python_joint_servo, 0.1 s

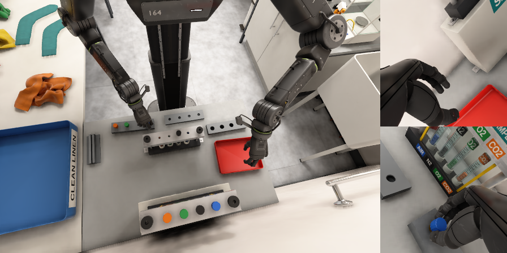R joints -34 26 -22 107 -5 -30 19, 243 -166 39, 0 0 -100, 94 34 0, 17, tips 13 23 105, 20 52 106, 5 51 106, -8 34 56, -18 33 50. L joints 48 52 -81 102 26 -49 60, 511 204 193, 0 0 -100, -99 17 0, 34, tips 13 -16 104, 20 -63 106, 6 -63 105, -9 -34 55, -18 -33 50. Torso joints 928. Base. Camera 591 -86 829, -34 14 -93, 20 98 8
right.servo_j([-0.601, 0.456, -0.392, 1.873, -0.088, -0.516, 0.332])
right.gripper.move(0.017)
right.move_thumb(0.013, 0.023, 0.105)
right.move_index(0.020, 0.052, 0.106)
right.move_middle(0.005, 0.051, 0.106)
right.move_ring(-0.008, 0.034, 0.056)
right.move_little(-0.018, 0.033, 0.050)
left.servo_j([0.844, 0.912, -1.407, 1.788, 0.462, -0.850, 1.048])
left.gripper.move(0.034)
left.move_thumb(0.013, -0.016, 0.104)
left.move_index(0.020, -0.063, 0.106)
left.move_middle(0.006, -0.063, 0.105)
left.move_ring(-0.009, -0.034, 0.055)
left.move_little(-0.018, -0.033, 0.050)
torso.move(0.928)
base.move(0.000, 0.000, 0.000)

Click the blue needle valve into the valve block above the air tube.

right.servo_j([-0.601, 0.456, -0.392, 1.872, -0.088, -0.515, 0.332])
right.gripper.move(0.001)
right.move_thumb(0.014, 0.034, 0.102)
right.move_index(0.019, 0.050, 0.105)
right.move_middle(0.005, 0.046, 0.104)
right.move_ring(-0.008, 0.034, 0.055)
left.move_middle(0.005, -0.063, 0.105)
left.move_little(-0.018, -0.033, 0.049)
